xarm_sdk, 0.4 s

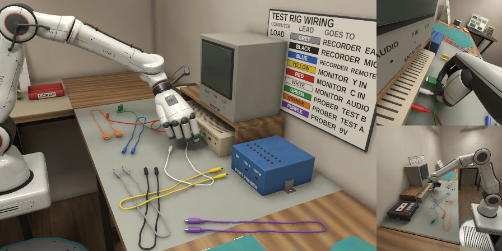R 656 -209 24, 28 -8 -96, -8 -100 6, 0, tips 24 52 155, 28 72 156, 9 64 89, -15 61 80, -31 59 73. Base. Camera 223 -1093 519, 39 83 -40, 90 -43 0
arm.set_servo_cartesian([655.9, -208.8, 24.1, 176.6, -16.4, -3.5])
arm.set_gripper_position(0)
arm.move_thumb(23.7, 51.8, 154.9)
arm.move_index(28.0, 71.8, 156.3)
arm.move_middle(9.5, 64.3, 89.5)
arm.move_ring(-14.8, 60.5, 80.1)
arm.move_little(-31.4, 58.8, 73.0)
base.move(0.0, 0.0, 0.0)

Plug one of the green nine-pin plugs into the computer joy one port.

arm.set_servo_cartesian([656.9, -208.7, 26.5, 176.5, -16.5, -3.6])
arm.move_thumb(25.8, 61.9, 150.0)
arm.move_index(28.8, 63.8, 151.9)
arm.move_middle(9.4, 63.6, 90.0)
arm.move_ring(-15.1, 60.9, 79.7)
arm.move_little(-30.8, 58.8, 73.0)
base.move(0.1, 0.0, 0.0)
